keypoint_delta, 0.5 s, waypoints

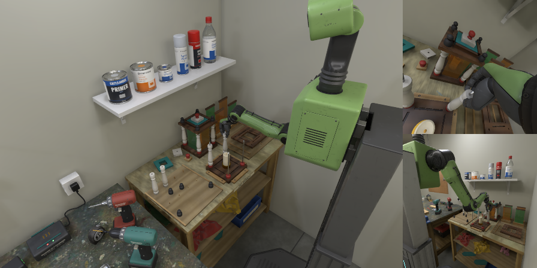R 98 874 1205, 0 100 -1, -44 1 90, 18, tips 14 28 125, 24 61 126, 6 62 125, -10 38 59. Base. Camera 1067, -3 58 81, 100 5 0

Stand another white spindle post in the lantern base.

R500503500504500493497500507t500495500i500505500m500505500r500500500 B500500500
